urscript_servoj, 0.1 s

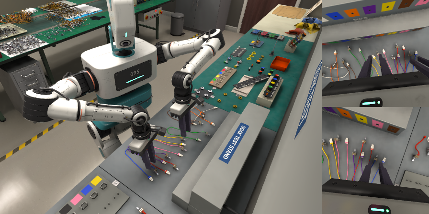R joints 122 37 -124 118 97 -60 53, 433 -142 56, 18 7 -98, 36 -93 0, 27. L joints 118 20 -107 105 104 -78 93, 440 56 122, 17 4 -98, 22 -98 0, 27. Torso joints 270. Base. Camera 851 -470 820, -57 51 -65, 66 75 2
servoj([2.1270, 0.6489, -2.1673, 2.0660, 1.6986, -1.0533, 0.9293]) # right
rq_move(201) # right
servoj([2.0632, 0.3533, -1.8631, 1.8255, 1.8136, -1.3687, 1.6196]) # left
rq_move(201) # left
set_torso([0.270])
set_base([0.000, 0.000, 0.0000])

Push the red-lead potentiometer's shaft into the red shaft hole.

servoj([2.1180, 0.6874, -2.1646, 2.0363, 1.7263, -1.0546, 0.8772]) # right
rq_move(207) # right
servoj([2.0508, 0.3213, -1.8634, 1.7995, 1.8093, -1.3647, 1.6264]) # left
set_base([0.000, 0.000, -0.0001])
